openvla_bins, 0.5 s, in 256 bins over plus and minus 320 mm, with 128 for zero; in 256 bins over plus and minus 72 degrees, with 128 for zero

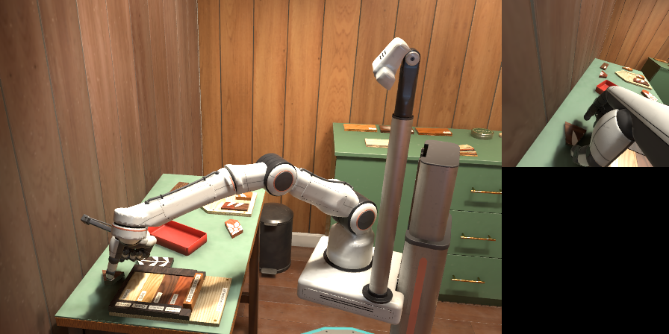R -398 291 1378, -38 83 42, 14 -39 91, 41, tips 22 23 176, 21 110 178, 9 62 105, -14 57 94, -30 55 85. Base. Camera 874, 1 -92 -40

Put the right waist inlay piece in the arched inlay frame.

121 134 131 127 127 128 78 128 128 128 128 128 128 128 128 128 128 128 128 128 128 128 128 128 128
